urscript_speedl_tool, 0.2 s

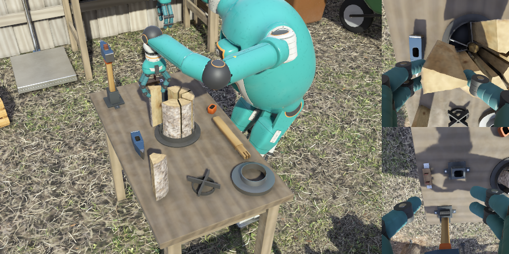R -119 803 1700, 0 100 -1, 40 -1 -91, 63, tips 0 -40 146, 12 39 146, -12 39 146. L -141 925 1351, -2 100 2, 94 1 34, 42, tips 0 29 145, 12 -31 146, -12 -30 146. Base. Camera 1879, 0 63 77, 100 1 0

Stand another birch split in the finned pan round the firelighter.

speedl(in_tool([0.000, 0.000, 0.000, 0.00, 0.00, 0.00]), a=5) # right
rq_move(128) # right
set_thumb([0.000, 0.000, 0.000]) # right
set_index([0.000, 0.000, 0.000]) # right
set_middle([0.000, 0.000, 0.000]) # right
speedl(in_tool([-0.003, 0.037, 0.017, 0.02, -0.04, 0.06]), a=5) # left
rq_move(199) # left
set_thumb([0.000, 0.000, 0.000]) # left
set_index([0.000, 0.000, 0.000]) # left
set_middle([0.000, 0.000, 0.000]) # left
set_base([0.000, 0.000, 0.00])
